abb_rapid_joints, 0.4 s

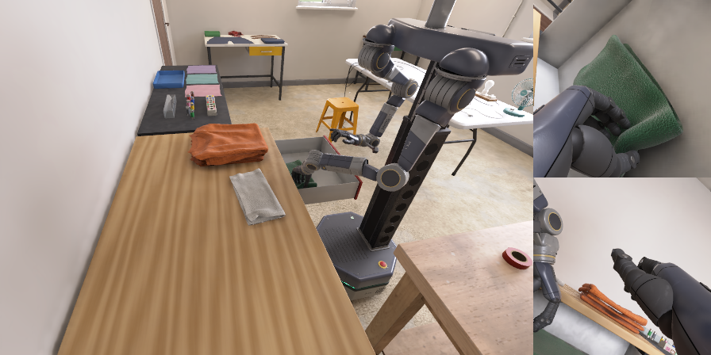R joints -12 -56 -3 76 9 80 -5, 179 -193 832, 88 6 -47, 47 3 88, 0, tips 64 96 80, 23 85 106, 5 84 111, -14 84 107, -36 115 94. L joints 11 25 -67 64 52 -53 -56, 373 -73 708, 0 6 -100, 0 100 6, 28, tips 16 -26 125, 21 -69 126, 4 -69 125, -13 -68 122, -28 -69 110. Torso joints 635. Base. Camera 790 821 1507, -19 -76 -62, -98 22 4
T_ROB_R: MoveAbsJ [-11.5,-55.5,-2.8,75.8,8.8,79.5,-5.4], vmax, fine, tool0;
T_ROB_R: g_MoveTo 0.0;
T_ROB_R: Set_thumb [64.0,95.7,79.8];
T_ROB_R: Set_index [22.6,84.5,106.0];
T_ROB_R: Set_middle [5.0,84.2,111.4];
T_ROB_R: Set_ring [-13.7,84.1,107.1];
T_ROB_R: Set_little [-35.7,115.1,93.8];
T_ROB_L: MoveAbsJ [11.1,24.8,-66.7,63.5,52.0,-52.6,-56.0], vmax, fine, tool0;
T_ROB_L: g_MoveTo 28.2;
T_ROB_L: Set_thumb [15.7,-25.9,124.8];
T_ROB_L: Set_index [21.3,-69.4,125.7];
T_ROB_L: Set_middle [4.0,-68.8,125.2];
T_ROB_L: Set_ring [-12.9,-68.3,122.1];
T_ROB_L: Set_little [-28.2,-69.2,109.9];
Set_torso [635.4];
Set_base [0.0,0.0,0.0];

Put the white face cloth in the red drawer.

T_ROB_R: Set_thumb [64.1,95.5,79.3];
T_ROB_R: Set_index [22.6,84.6,105.9];
T_ROB_R: Set_middle [5.0,84.0,111.3];
T_ROB_R: Set_ring [-13.7,84.2,107.0];
T_ROB_R: Set_little [-36.2,115.5,94.3];
T_ROB_L: MoveAbsJ [12.0,24.7,-67.0,65.0,50.6,-54.1,-54.8], vmax, fine, tool0;
T_ROB_L: g_MoveTo 32.4;
T_ROB_L: Set_thumb [14.8,-22.8,125.2];
T_ROB_L: Set_index [20.6,-70.4,124.8];
T_ROB_L: Set_middle [4.0,-70.7,125.2];
T_ROB_L: Set_ring [-13.0,-70.8,121.8];
T_ROB_L: Set_little [-27.2,-73.2,108.9];
Set_base [-0.1,0.0,0.0];
